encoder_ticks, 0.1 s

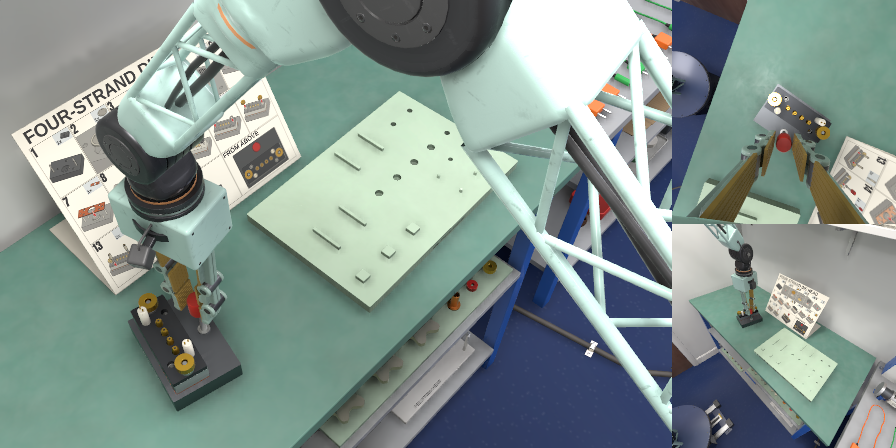R joints -7 44 99 0 37 83, 831 99 123, 0 0 -100, 97 24 0, 35. Torso joints 148. Camera 294 377 1041, 42 -44 -79, -72 -69 0
1968,2552,3169,2047,2469,2995,35,148

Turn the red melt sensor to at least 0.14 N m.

1968,2552,3169,2047,2469,2752,35,148
